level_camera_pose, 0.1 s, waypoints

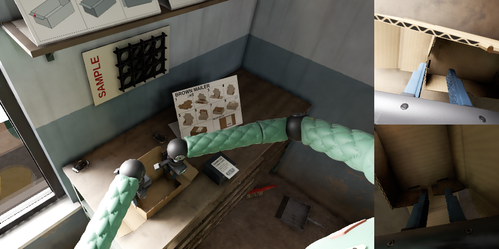R -5 958 655, -11 99 11, -71 -15 69, 29. L -130 933 510, 4 100 5, 70 -7 71, 36. Base. Camera 1026, 5 69 72, 100 -7 0
R499740414489599511429485569029 L467733378504600505570493571036 B500500500

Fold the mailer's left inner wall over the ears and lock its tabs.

R499742414491599509429487570030 L458734368508599508570489571000 B500500499
